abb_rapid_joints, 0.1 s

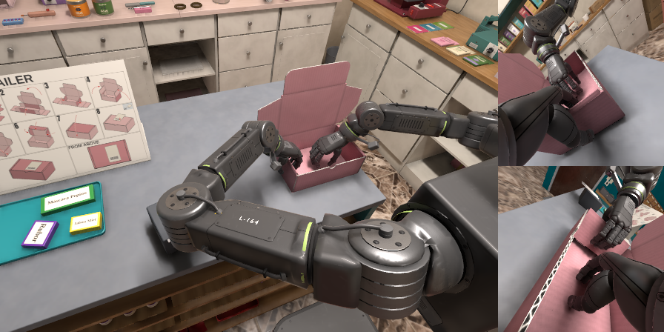R joints 59 38 -76 100 81 -54 -26, 473 -46 15, 0 0 -100, 18 98 0, 29, tips 13 18 104, 17 59 105, 3 62 105, -11 62 102, -24 64 91. L joints 66 47 -80 102 98 -51 -40, 472 90 42, 0 -7 -100, -10 99 -7, 35, tips 13 -18 104, 17 -64 105, 3 -67 105, -11 -66 102, -23 -64 92. Torso joints 736. Base. Camera 3 441 685, 60 -28 -75, -37 -93 5
T_ROB_R: MoveAbsJ [59.5,38.5,-76.0,100.2,81.0,-54.3,-25.7], vmax, fine, tool0;
T_ROB_R: g_MoveTo 29.3;
T_ROB_R: Set_thumb [12.8,18.5,104.2];
T_ROB_R: Set_index [17.4,59.0,104.9];
T_ROB_R: Set_middle [3.3,61.8,104.9];
T_ROB_R: Set_ring [-10.8,62.4,102.2];
T_ROB_R: Set_little [-23.6,64.1,91.4];
T_ROB_L: MoveAbsJ [65.7,47.3,-80.4,101.7,97.7,-51.3,-40.5], vmax, fine, tool0;
T_ROB_L: g_MoveTo 34.6;
T_ROB_L: Set_thumb [12.6,-18.5,103.8];
T_ROB_L: Set_index [17.4,-63.9,105.2];
T_ROB_L: Set_middle [3.5,-67.3,105.1];
T_ROB_L: Set_ring [-10.6,-65.8,102.3];
T_ROB_L: Set_little [-22.9,-64.3,91.7];
Set_torso [735.8];
Set_base [0.0,0.0,0.0];

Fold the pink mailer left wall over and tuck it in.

T_ROB_R: MoveAbsJ [58.7,38.3,-76.3,99.3,80.9,-53.6,-26.6], vmax, fine, tool0;
T_ROB_R: g_MoveTo 28.7;
T_ROB_R: Set_thumb [13.1,19.9,104.3];
T_ROB_R: Set_index [17.4,59.9,105.0];
T_ROB_R: Set_middle [3.7,61.7,105.1];
T_ROB_R: Set_ring [-10.8,62.6,102.2];
T_ROB_R: Set_little [-23.6,64.3,91.4];
T_ROB_L: MoveAbsJ [66.1,46.3,-81.9,100.2,95.3,-52.8,-39.6], vmax, fine, tool0;
T_ROB_L: g_MoveTo 27.0;
T_ROB_L: Set_thumb [12.6,-22.6,103.6];
T_ROB_L: Set_index [17.5,-59.5,105.2];
T_ROB_L: Set_middle [3.5,-63.3,105.1];
T_ROB_L: Set_ring [-10.5,-64.5,102.4];
T_ROB_L: Set_little [-22.9,-61.5,91.8];
Set_torso [734.9];
Set_base [-0.1,0.0,0.0];
